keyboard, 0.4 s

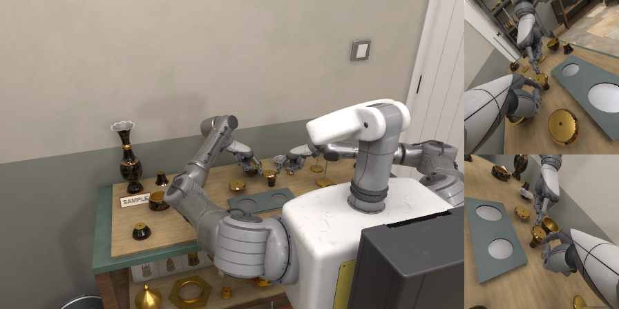R 228 735 1150, 0 100 0, -79 0 61, 0, tips 27 84 102, 31 121 130, 6 44 69, -11 41 63. L 24 736 1180, -1 100 -1, -97 -1 -23, 0, tips 27 -85 102, 31 -118 131, 6 -43 71, -11 -41 63. Base. Camera 1593, -1 48 88, 100 3 0

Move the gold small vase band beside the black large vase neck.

R> d10 f14 w6 index 0 -2 1 L> d9 f14 w6 index 0 0 1
